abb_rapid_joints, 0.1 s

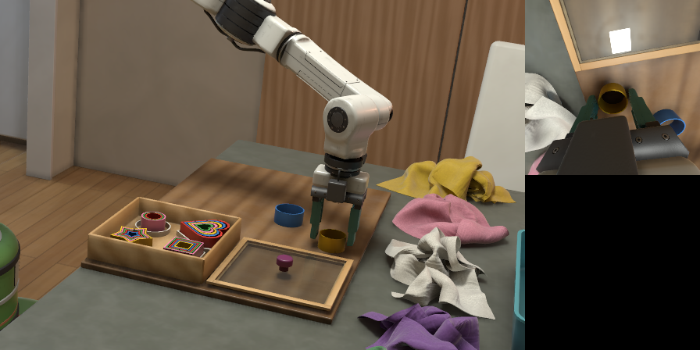R joints -23 63 89 39 -72 -70 61, 930 -31 40, 0 0 -100, -98 -18 0, 58. Torso joints 505. Base. Camera 1384 -1466 643, -37 87 -32, 90 42 11
MoveAbsJ [-23.0,63.0,88.7,38.5,-71.7,-69.8,61.3], vmax, fine, tool0;
g_MoveTo 57.7;
Set_torso [505.1];
Set_base [0.0,0.0,0.0];

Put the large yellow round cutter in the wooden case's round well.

MoveAbsJ [-22.7,62.8,88.6,38.0,-71.6,-69.5,61.6], vmax, fine, tool0;
g_MoveTo 46.7;
